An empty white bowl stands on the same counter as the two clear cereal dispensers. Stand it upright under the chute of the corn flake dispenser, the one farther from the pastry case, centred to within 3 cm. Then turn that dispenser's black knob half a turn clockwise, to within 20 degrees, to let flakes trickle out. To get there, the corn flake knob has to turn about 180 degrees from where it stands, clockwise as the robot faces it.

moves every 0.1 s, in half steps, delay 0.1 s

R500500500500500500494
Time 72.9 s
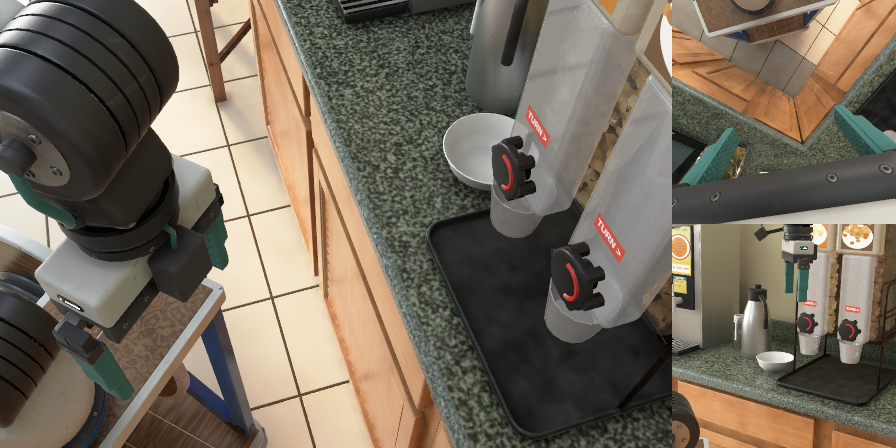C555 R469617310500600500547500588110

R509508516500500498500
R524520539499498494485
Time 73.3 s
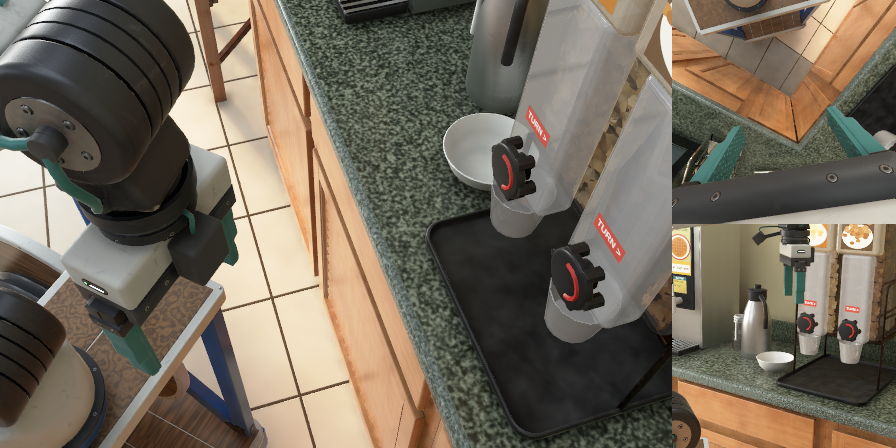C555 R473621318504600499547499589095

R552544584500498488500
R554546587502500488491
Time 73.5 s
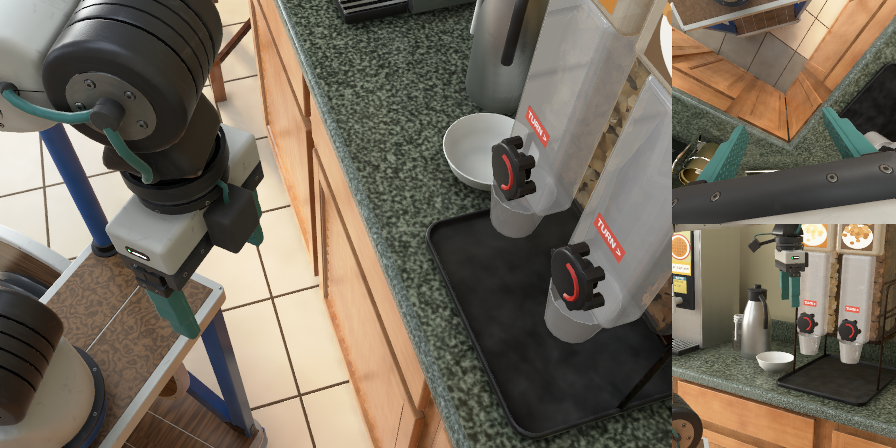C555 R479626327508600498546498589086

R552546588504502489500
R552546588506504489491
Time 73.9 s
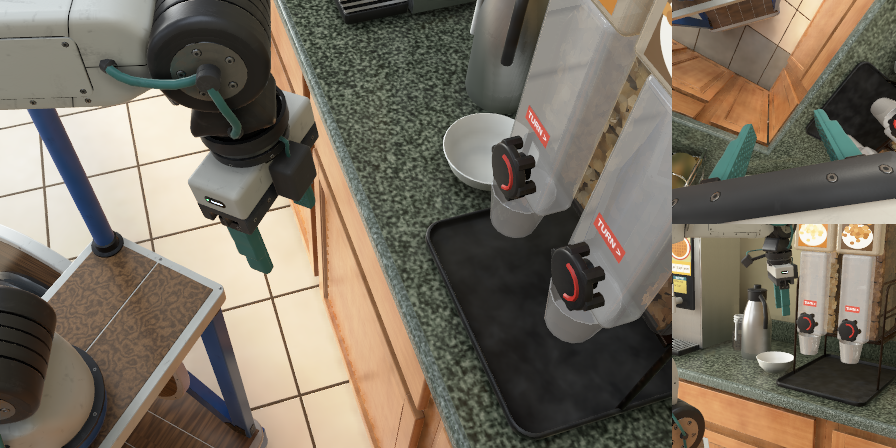C555 R489635344515599500547493588068

R552548586508510491500
R552548586510510492491
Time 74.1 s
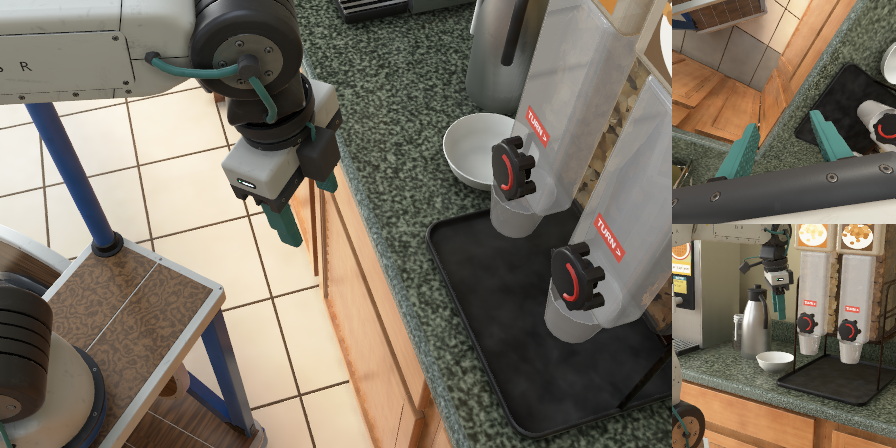C555 R495640354517598502550489586059

R552548586512512492500
R554550587511514494494
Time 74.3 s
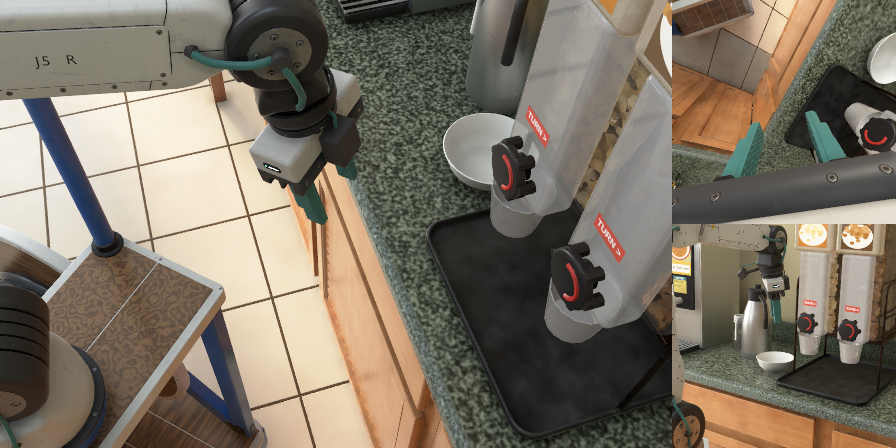C555 R502647365521598505554484583050

R552552584511514494500
R552554584511516494500
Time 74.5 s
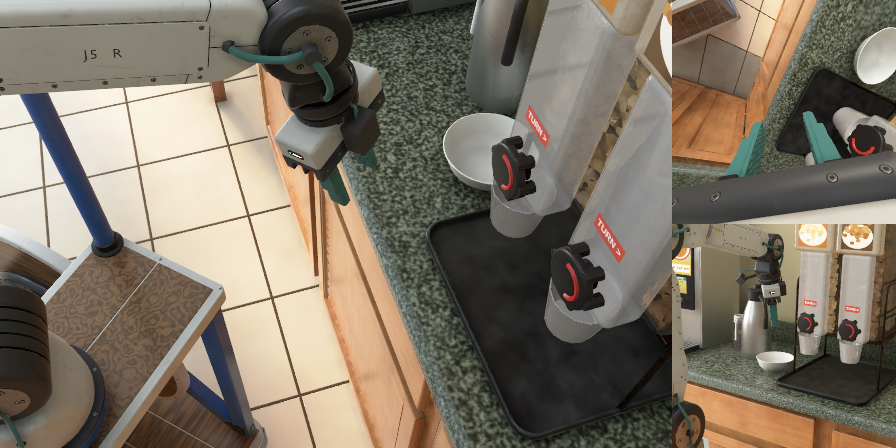C555 R506651372523597507557481580044

R552552584513518494500
R552554584513518494500
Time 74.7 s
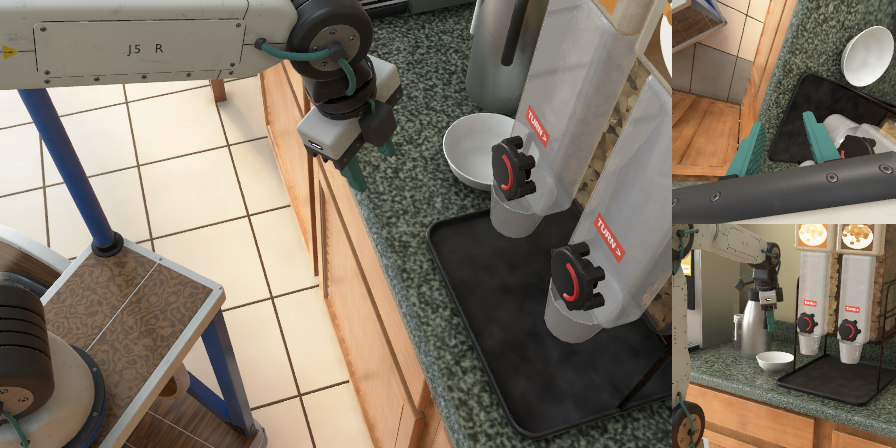C555 R513658384526596510563476574044

R553556582513518494500
R553558580515520495500
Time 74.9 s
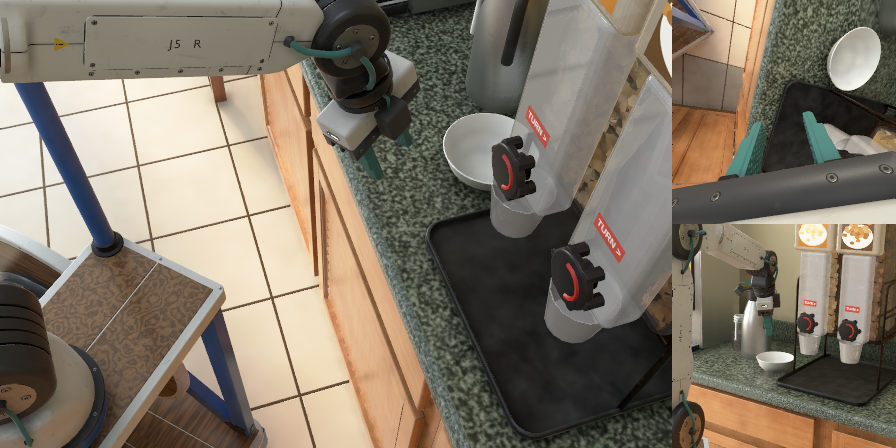C555 R517663391528595512566472570044

R551562578515522495500
R552564576515522495500
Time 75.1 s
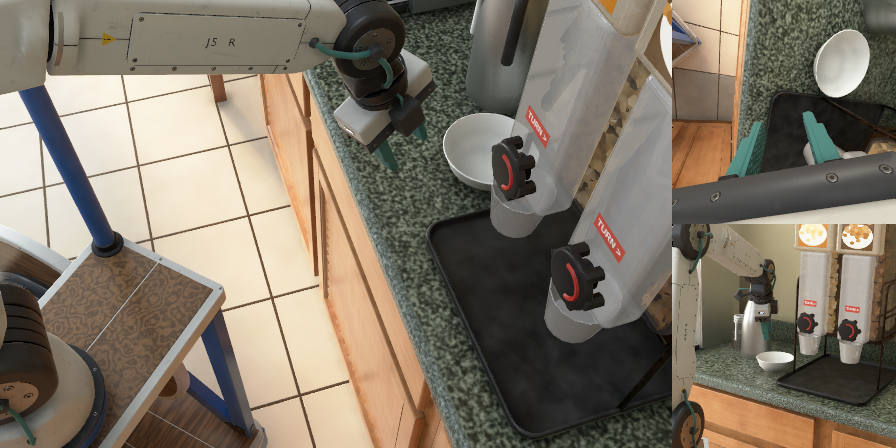C555 R523669399530594515571468563044

R552568572517520497500
R550574565514520498500
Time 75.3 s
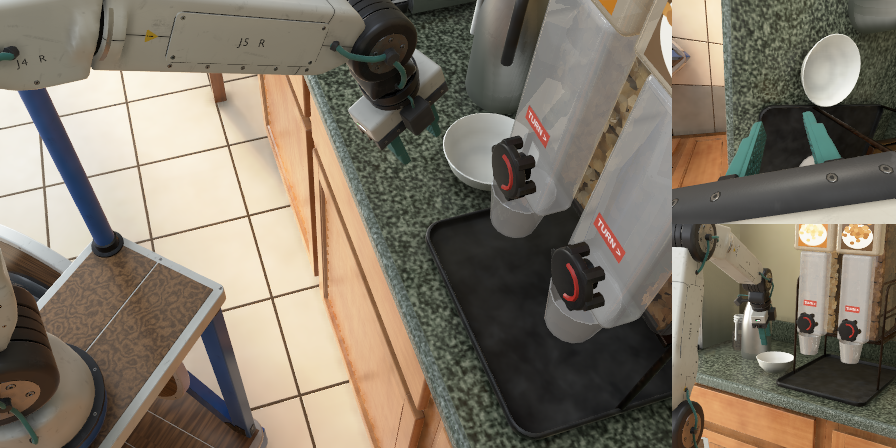C555 R530679410533593518576463553044

R542568550510516502500
R529558531504506503500
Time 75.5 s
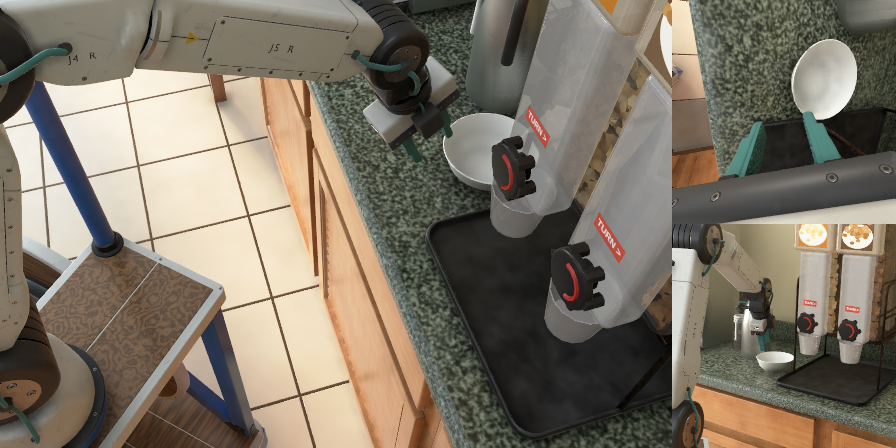C555 R534685415534592519579461548044

R516536515500502502500
R505514505
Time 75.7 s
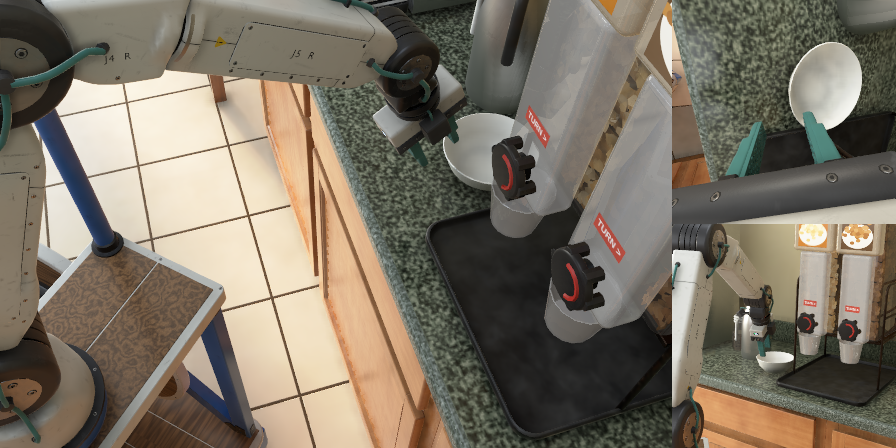C555 R537691418533593519580462546044

R502502500
hold
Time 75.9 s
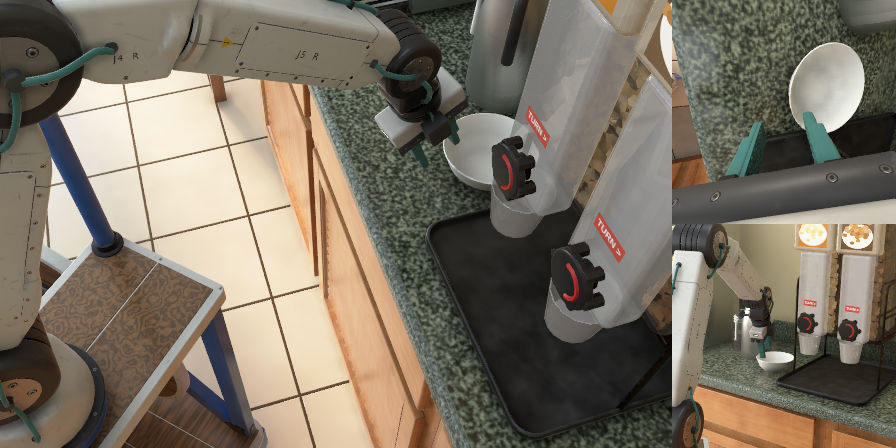C555 R537691418533593519580462546044

hold
R508506501
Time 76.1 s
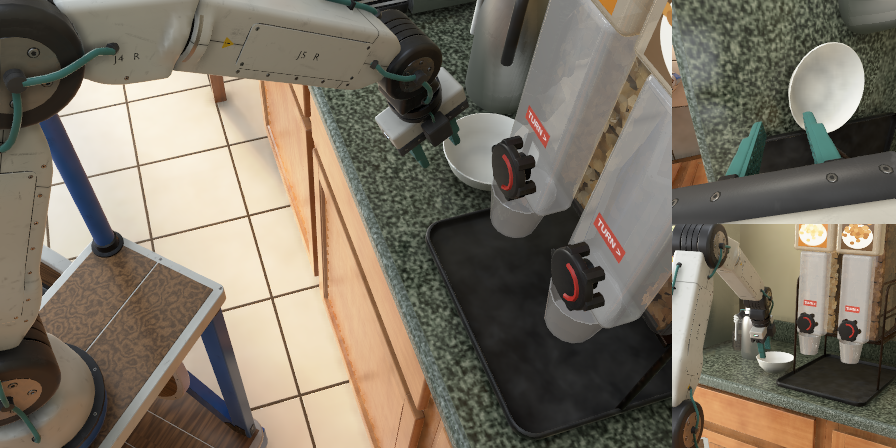C555 R537691418533593519580462546044

R519516505
R527534509
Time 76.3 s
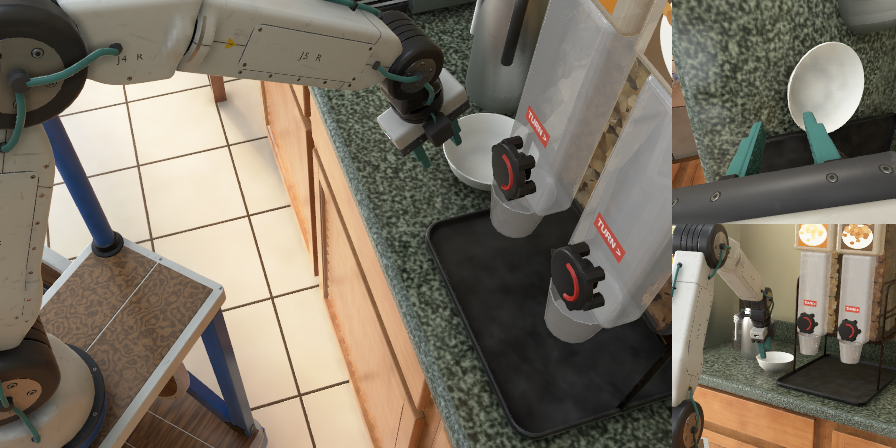C555 R538692418533593519580462546044

R529550511
R526558513
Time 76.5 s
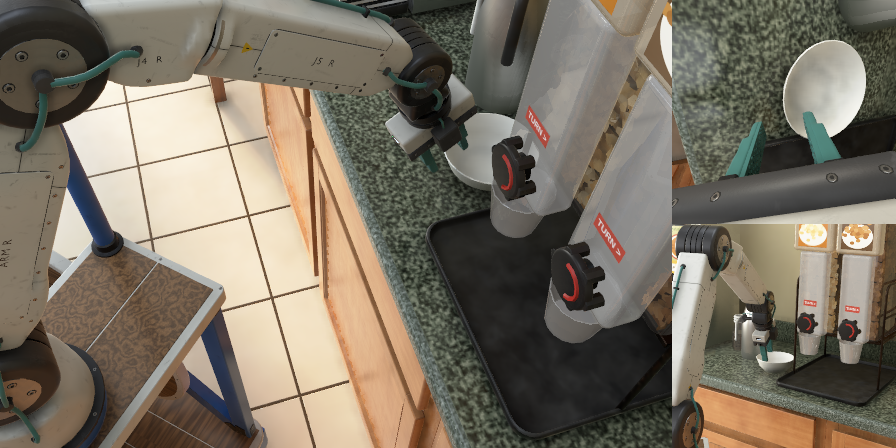C555 R541697419533593519580462546044

R522552512500500500460
R517542509500500500460
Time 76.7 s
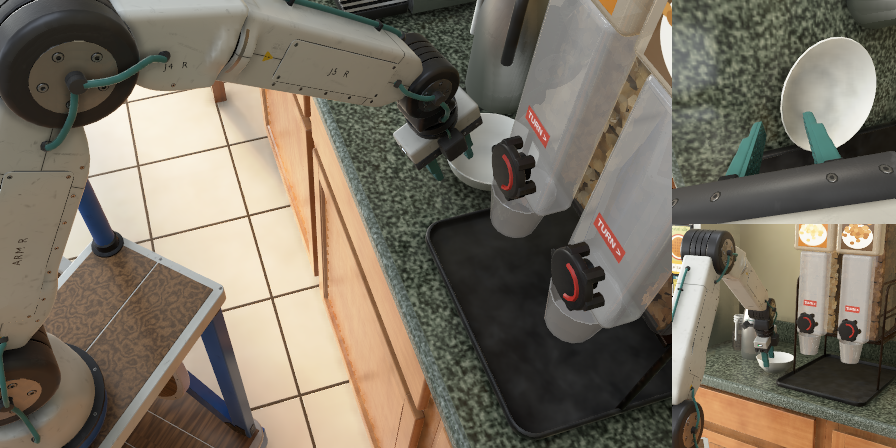C555 R545704421532593518580463546044

R511530506500500500460
R506516503
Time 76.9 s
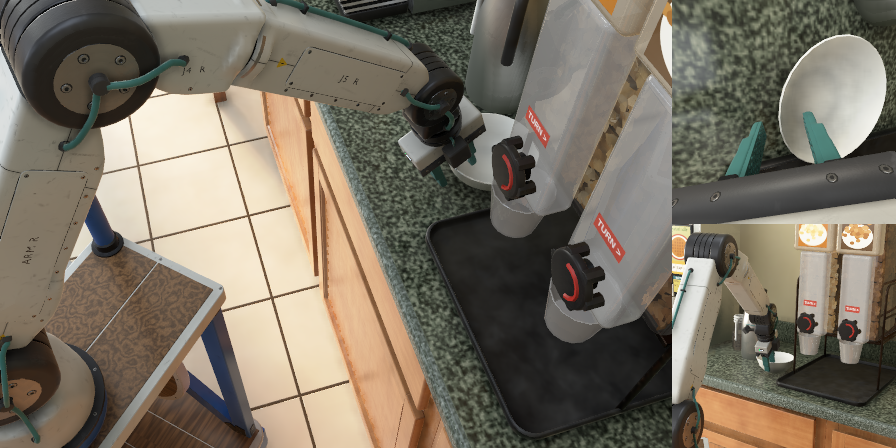C555 R546707421532593518580463546044

hold
R500500500500500500485
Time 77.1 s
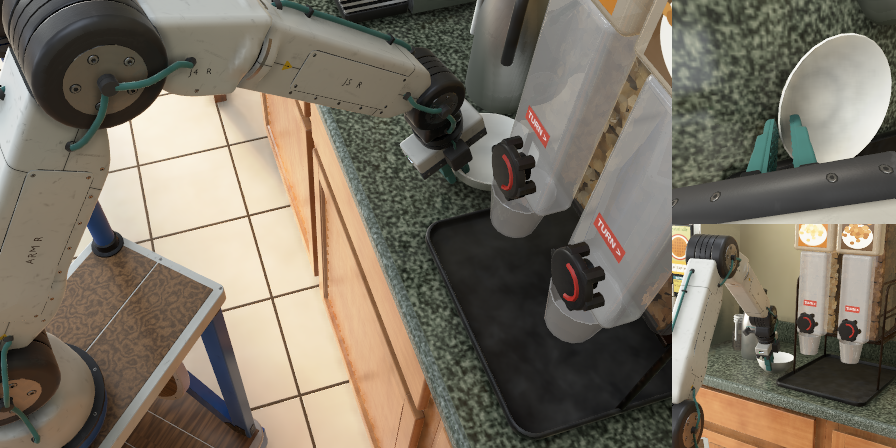C555 R546709422532593518580463546003

R498500500
hold
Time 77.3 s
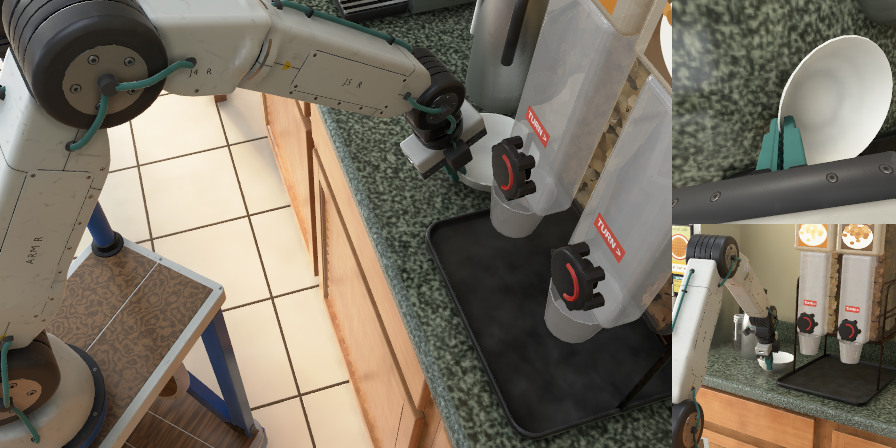C555 R546709422532593518580463546003

hold
R500492500
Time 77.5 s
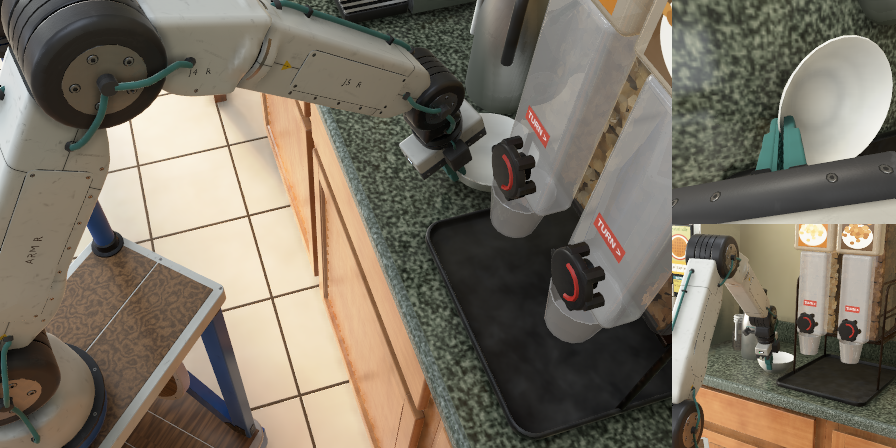C555 R546709422532593518580463546003

R500480500
R500466500
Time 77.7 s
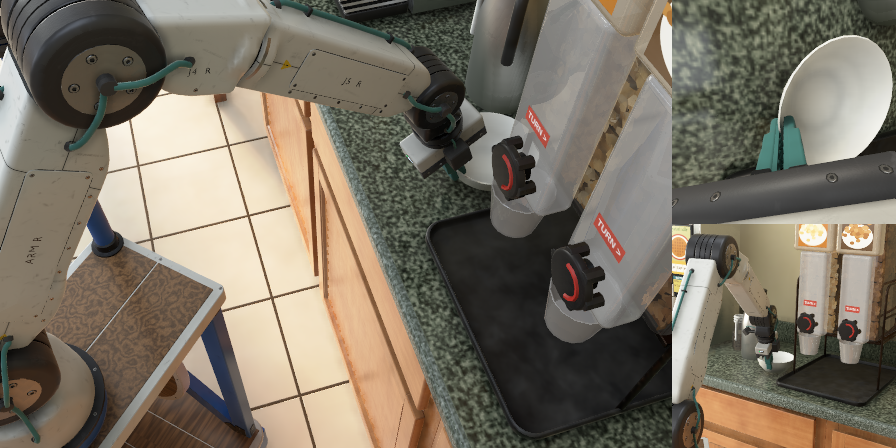C555 R546708422532593518580463546003

R500458500
R500466500
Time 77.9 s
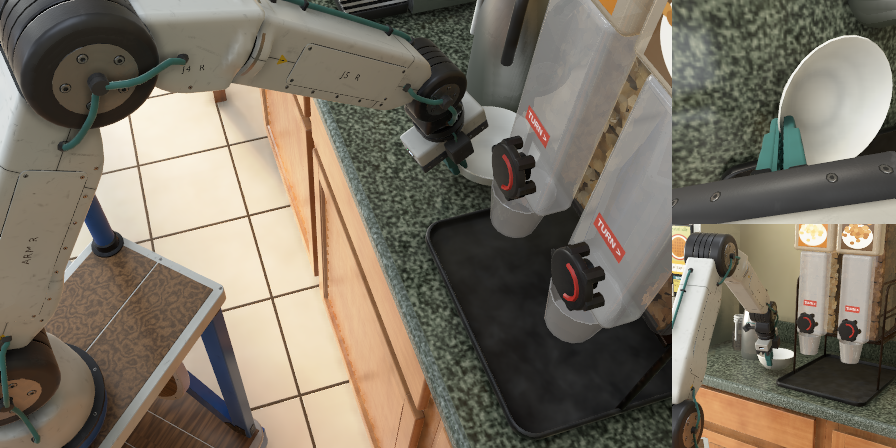C555 R546704422532593518580463546003

R500484500
hold
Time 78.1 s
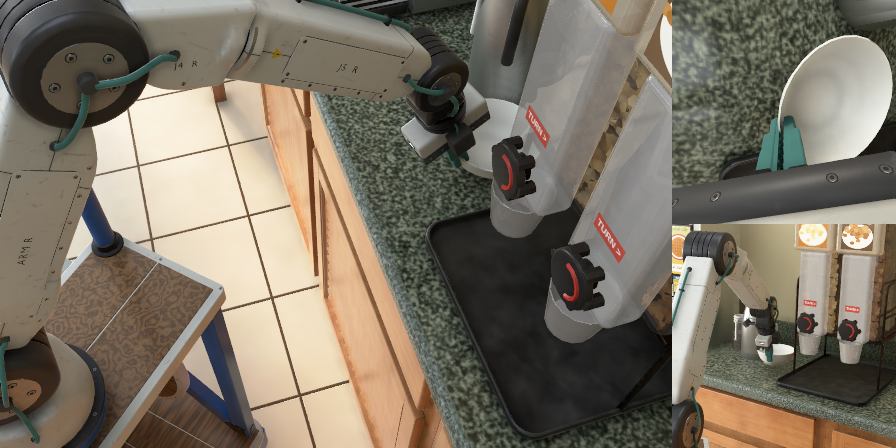C555 R546701422532593518580463546003

hold
R481500493
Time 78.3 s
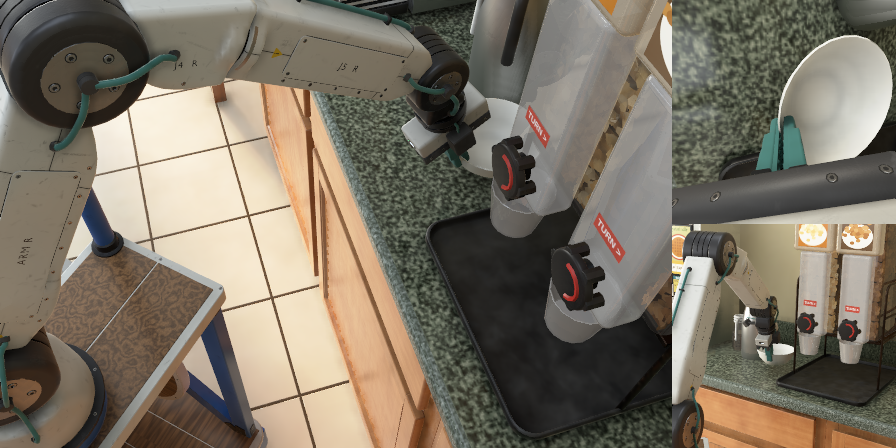C555 R546701422532593518580463546003

R460500483
R441496467
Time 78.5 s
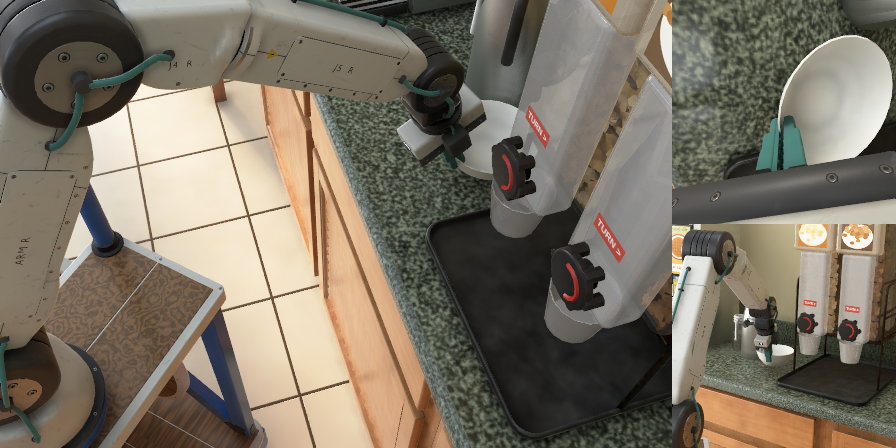C555 R542701420532593518580463546003

R429498453
R429498439500502500500
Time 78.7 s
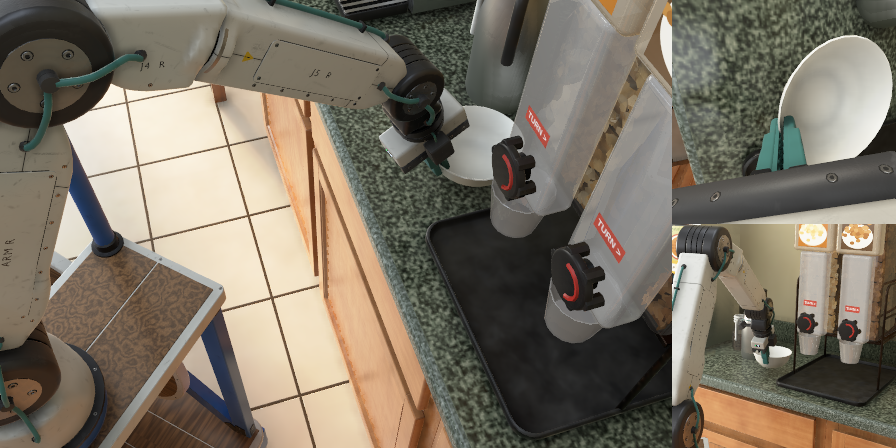C555 R534700415533593519580462546003

R439500431500504500500
R449500420498508502500
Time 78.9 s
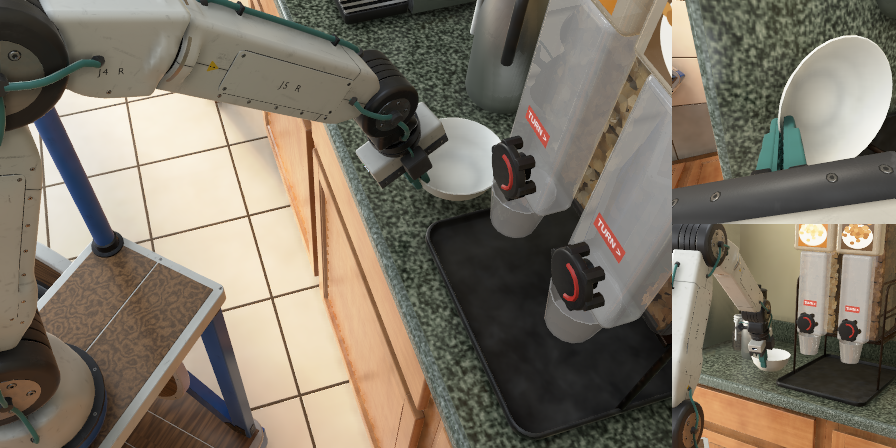C555 R529701409533593518581462546003

R460500414498512502500
R479500409500514500500
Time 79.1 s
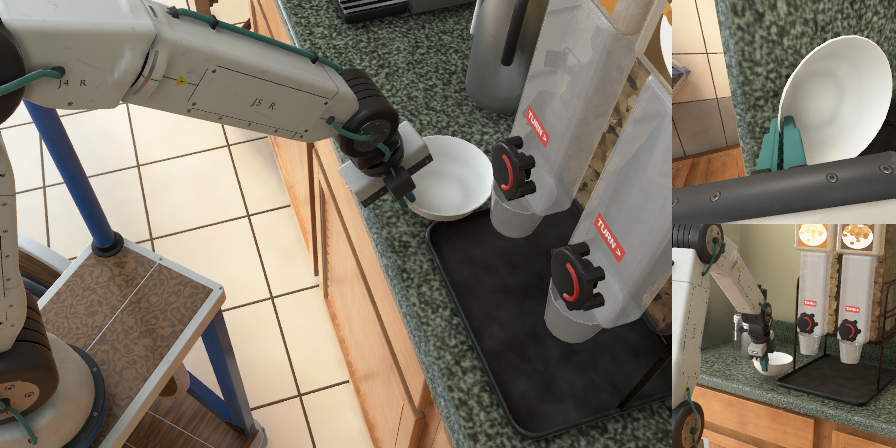C555 R524701400533593517582463543003

R500498409498516500500
R529498418498516502500
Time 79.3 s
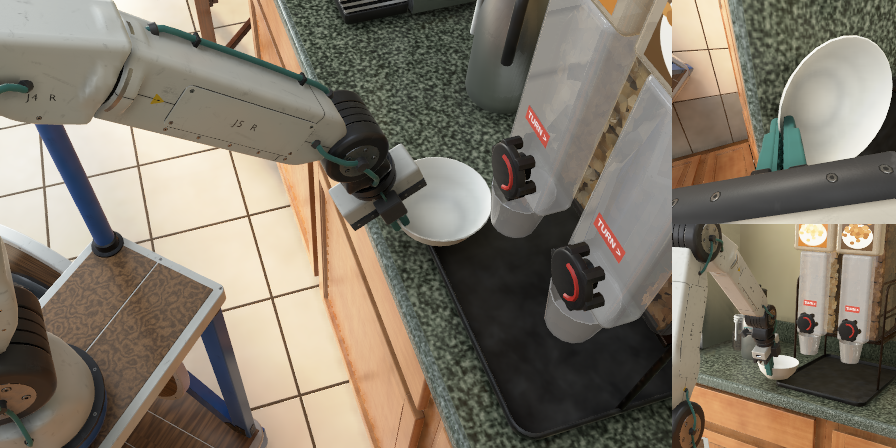C555 R522701390534593515585463538003

R552500434498516500500
R562508458498512500500
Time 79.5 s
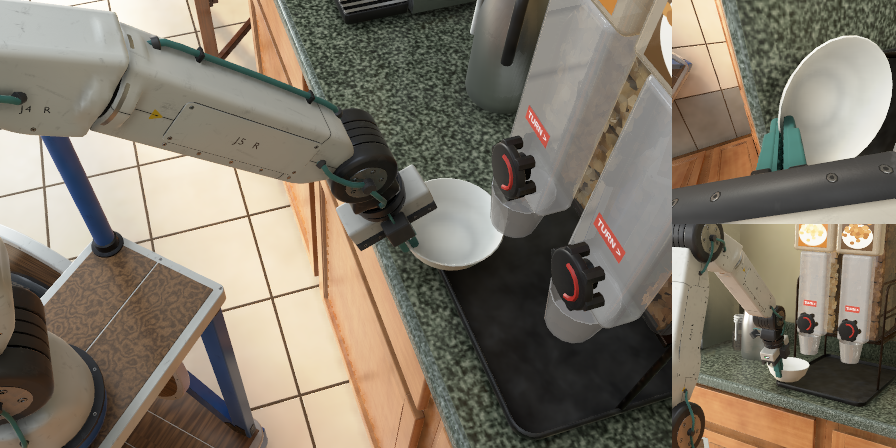C555 R526700382534593513587464533003

R562514482500508500500
R552520495
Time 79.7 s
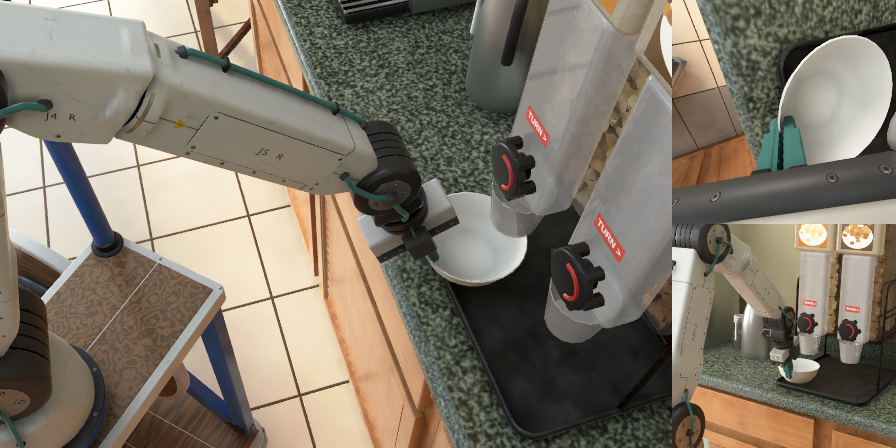C555 R535702378534593511589464529003

R536520502
R526516504
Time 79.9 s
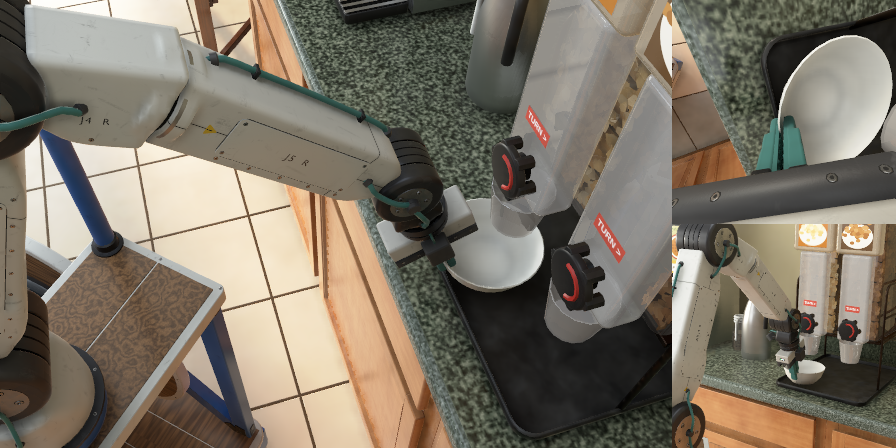C555 R538704378534593511589464529003

R518514503
R508514501
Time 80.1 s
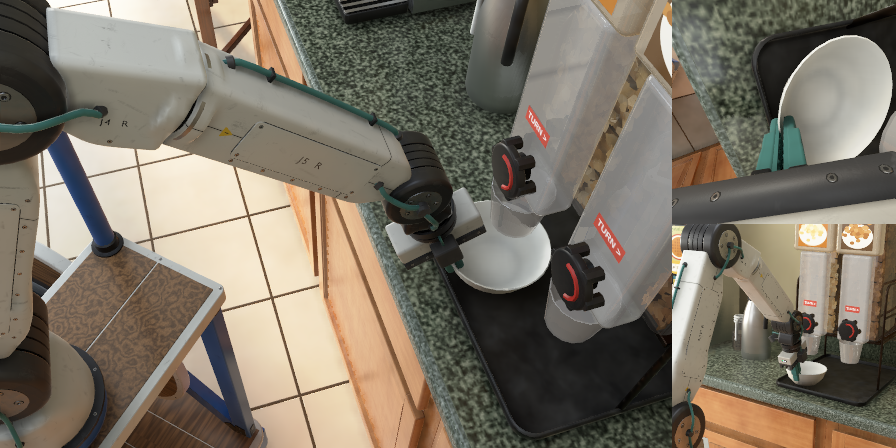C555 R541706378535593511589464529003

R504512501500502498524
hold
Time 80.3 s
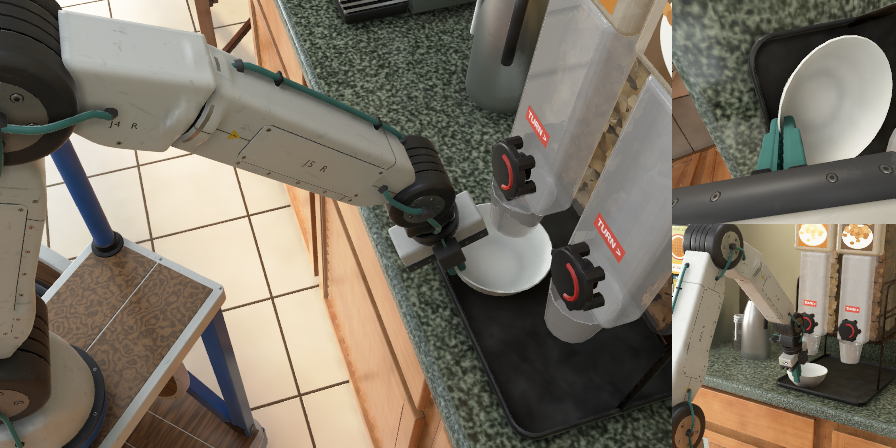C555 R541707378535593510589464528003

R500502500500500500500
hold
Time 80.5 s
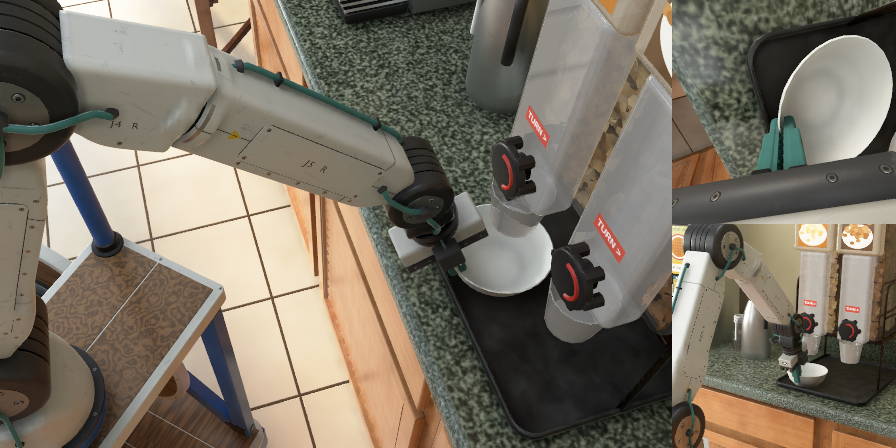C555 R541708378536593510589463528003

hold
hold
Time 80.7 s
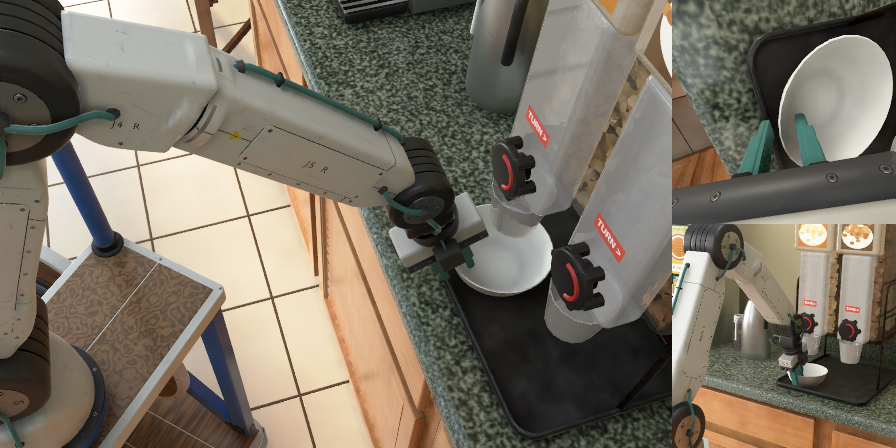C555 R541708378535593510589463528027

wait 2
R494482499499494496500
R490464498496486487500
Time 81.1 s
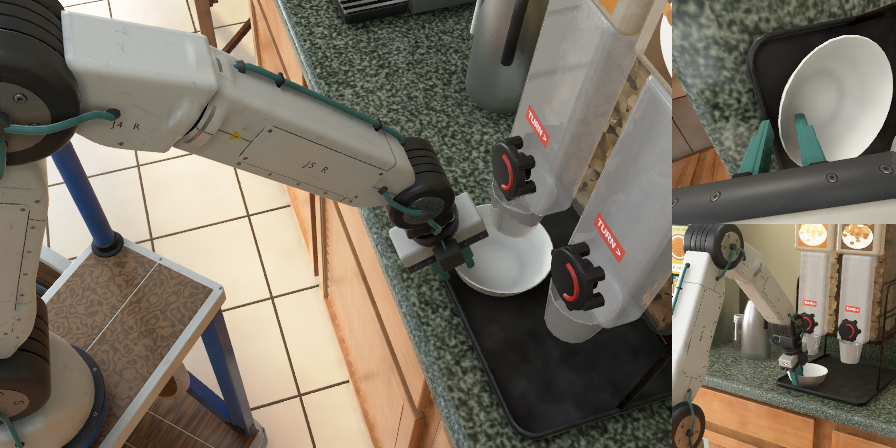C555 R541708378535593510588463529027

R490454496492472476500
R494456497487460467500
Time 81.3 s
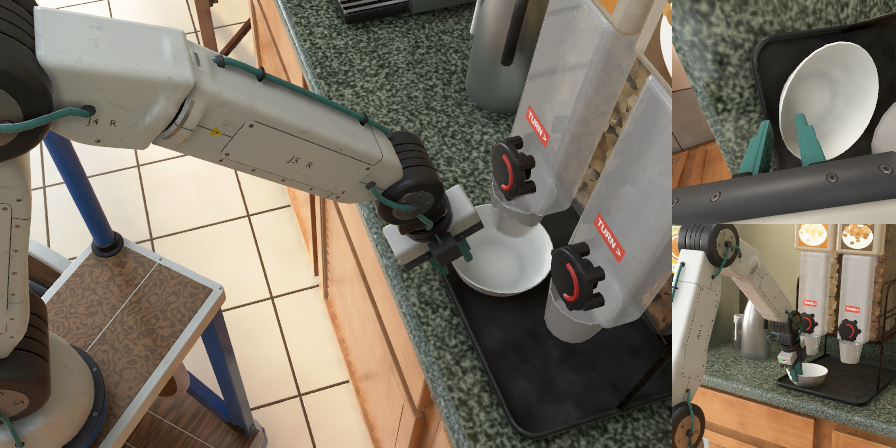C555 R540703378541591511583458536027

R494456499482454464500
R496458499478454464500
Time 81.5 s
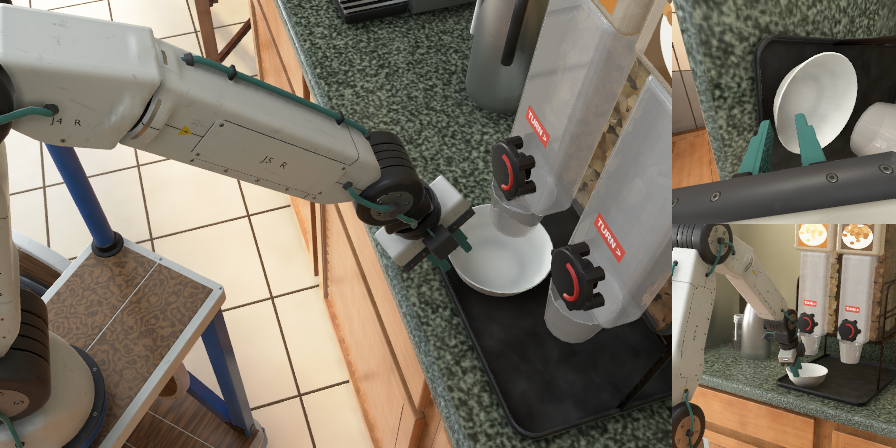C555 R540698378550585514570450551027

R498460500476456461500
R500460500474458461500
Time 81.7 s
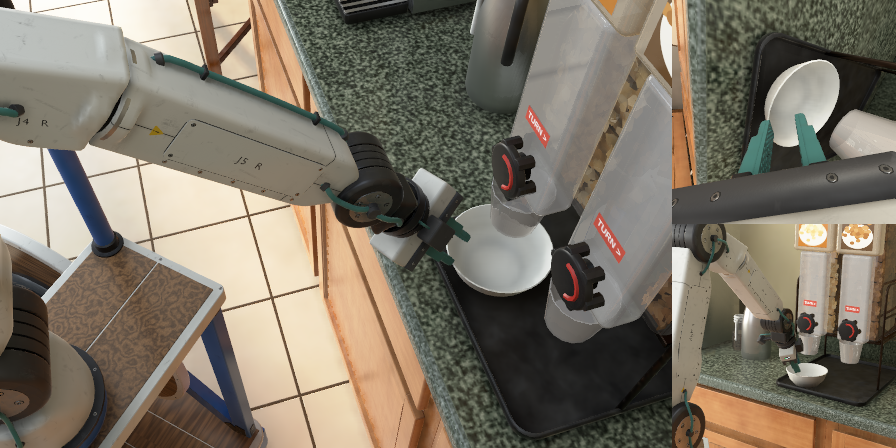C555 R539693377559579516552447567027

R500460500472460463500
R500460500470460462500
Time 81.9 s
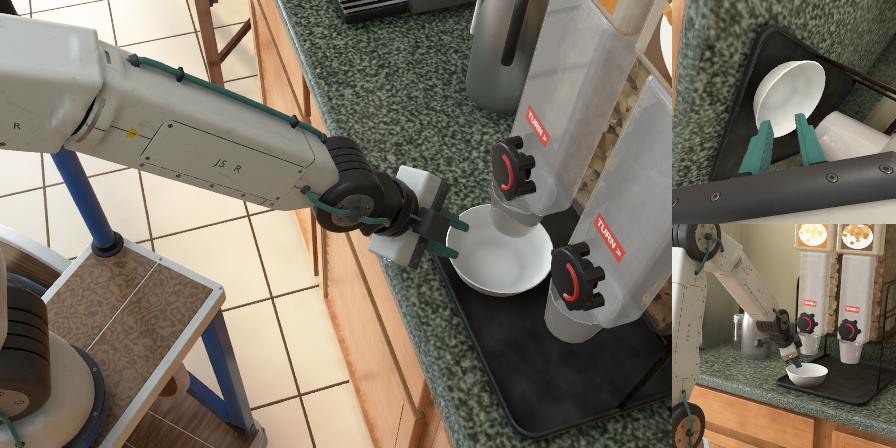C555 R539689378568571519533448579027

R500462498468464460500
R502462498464468459506
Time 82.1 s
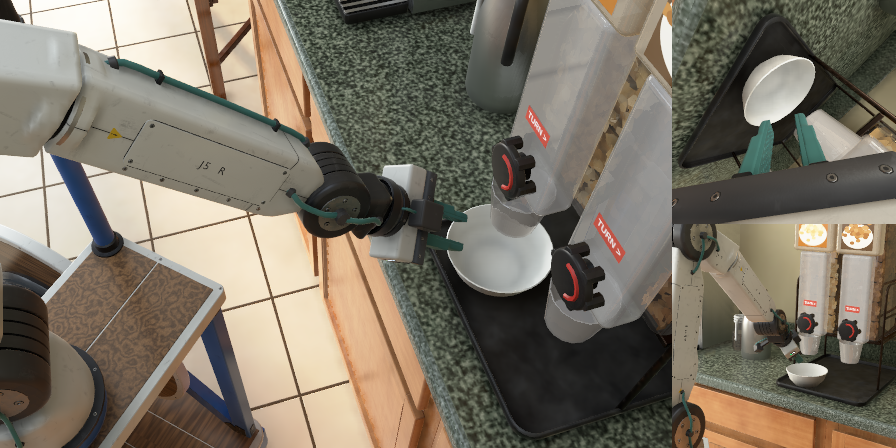C555 R539683378576561522508457590027

R502462498462470461500
R502460500462470461524
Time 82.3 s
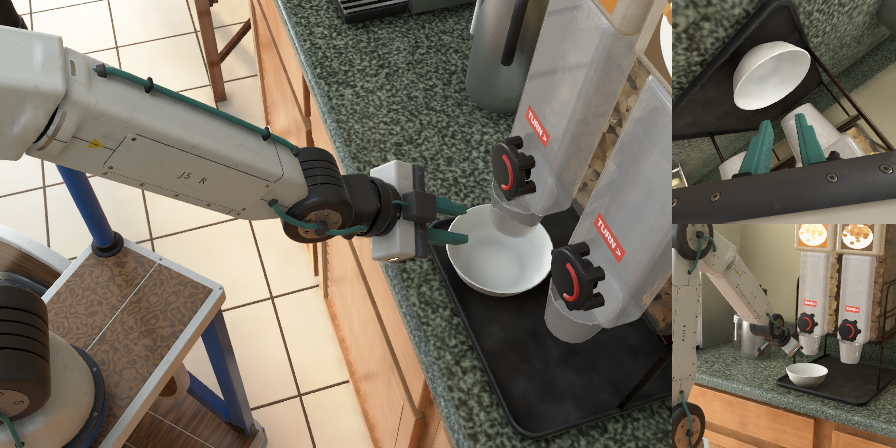C555 R540679377582552523492470595027

R502462500461474459500
R502464500459476458519
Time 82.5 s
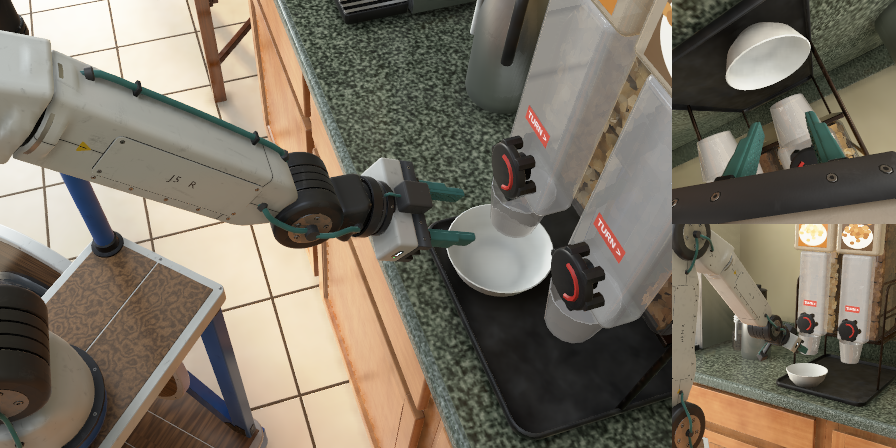C555 R540676378586545525481483597051

R504462501457478458500
R504462501457482458517
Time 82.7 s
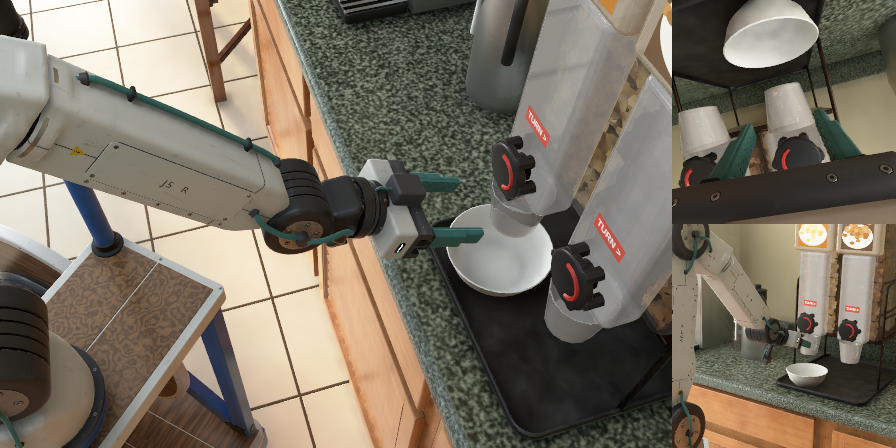C555 R540672378590535526471502596068

R504464503456484460500
R504464503454486460504
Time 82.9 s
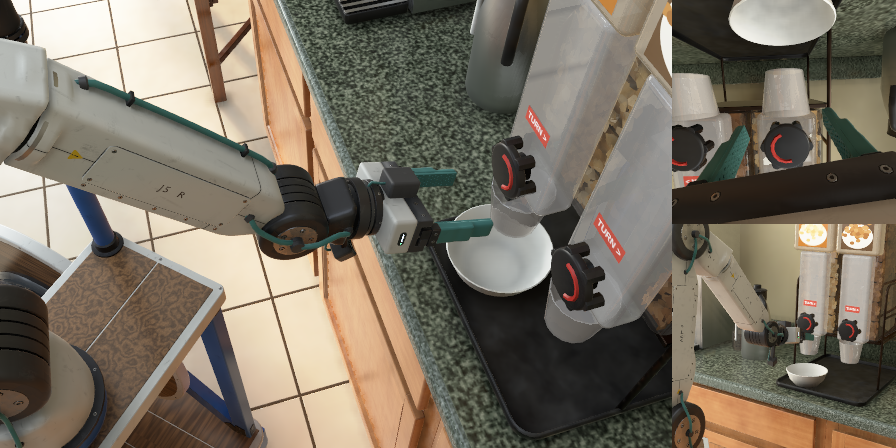C555 R540668378593525527467523592085

R504464501455490458500
R506466501457494458500
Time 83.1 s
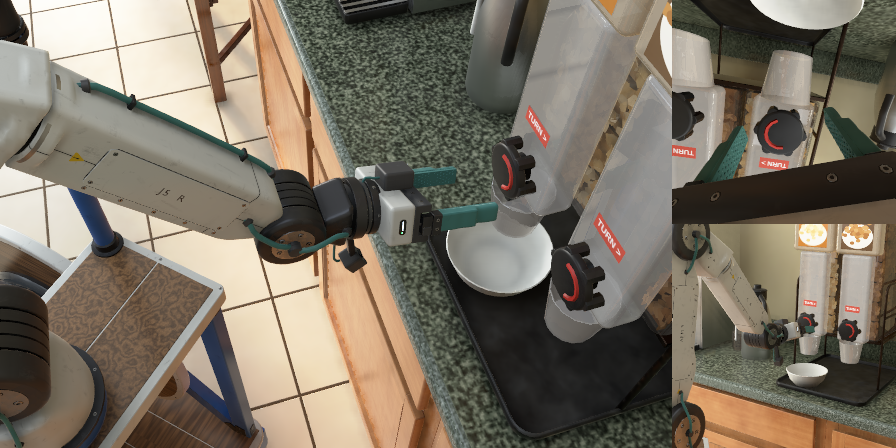C555 R541663378595513528469549582089

R506472501465496468500
R504480503474498475500
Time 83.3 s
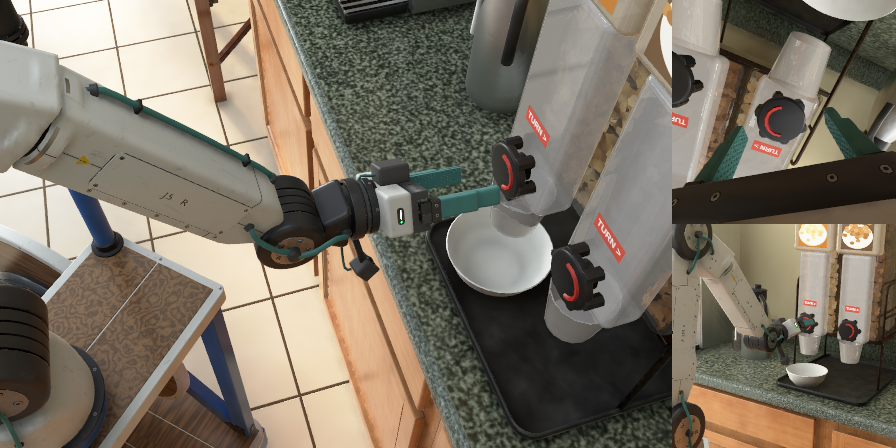C555 R541660378596506529474561575089

R502488500486500485500
hold
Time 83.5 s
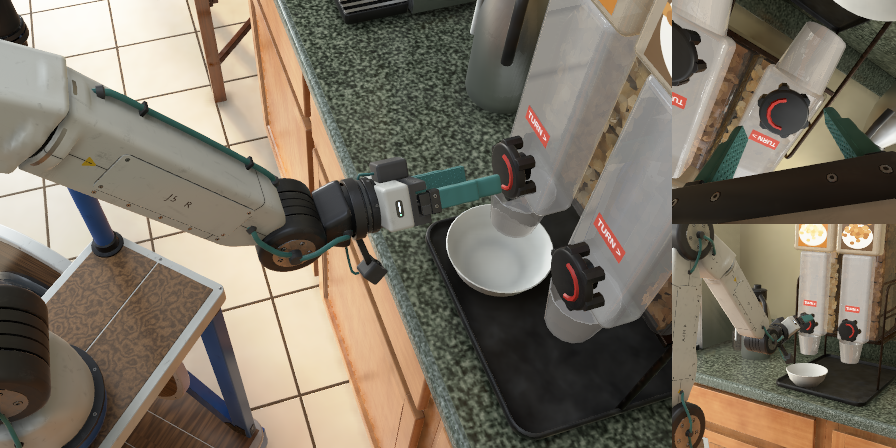C555 R542658378596500529479569569089

R500498500
hold
R502500502
R519500507
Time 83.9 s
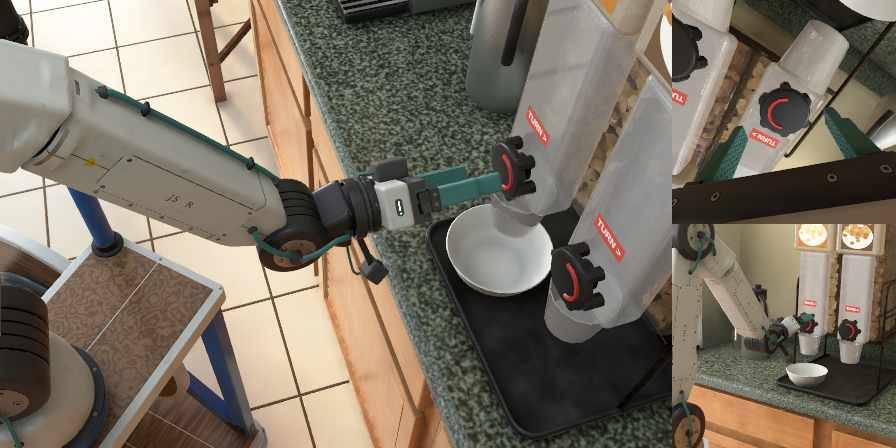C555 R542658378596500529479569569089

R536498512
R540500513
